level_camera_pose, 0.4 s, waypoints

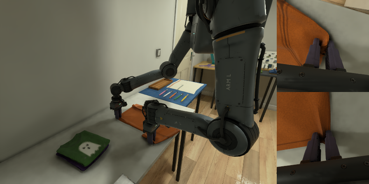R -157 539 818, 0 100 0, -58 0 -81, 15. L 59 539 577, 0 100 0, -58 0 -81, 17. Base. Camera 1393, -1 40 92, 100 3 0
R461635454500600500442500419015 L515635394500600500442500419017 B500500500

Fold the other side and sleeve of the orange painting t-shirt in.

R462635455500600500442500419007 L515635395500600500442500419006
